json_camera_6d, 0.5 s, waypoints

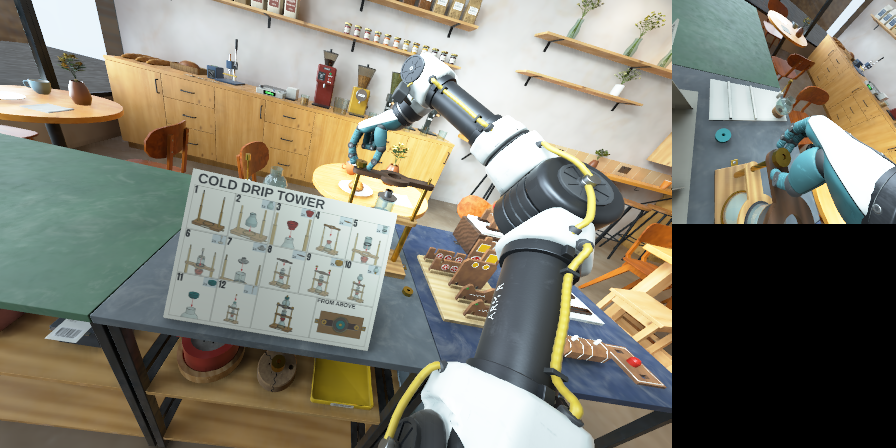R 69 -159 619, -22 84 50, -75 -48 47, 31, tips 15 24 124, 24 70 125, 6 70 125, -10 40 66, -21 39 60. Base. Head -57 23. Camera 1239, 23 -83 -51
{"arm": {"position": [0.069, -0.159, 0.619], "rotation": [-0.628, 0.272, -0.729, -0.747, -0.476, 0.465], "gripper": 0.031, "thumb": [0.015, 0.024, 0.124], "index": [0.024, 0.070, 0.125], "middle": [0.006, 0.070, 0.125], "ring": [-0.010, 0.040, 0.066], "little": [-0.021, 0.039, 0.060]}, "base": [0.000, 0.000, 0.000], "head": [-1.000, 0.398]}

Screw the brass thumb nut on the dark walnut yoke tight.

{"arm": {"position": [0.069, -0.159, 0.619], "rotation": [-0.488, 0.355, -0.798, -0.844, -0.427, 0.326], "gripper": 0.023, "thumb": [0.015, 0.029, 0.124], "index": [0.023, 0.065, 0.125], "middle": [0.006, 0.069, 0.125], "ring": [-0.010, 0.040, 0.066], "little": [-0.021, 0.039, 0.060]}, "base": [0.000, 0.000, 0.000], "head": [-0.998, 0.399]}
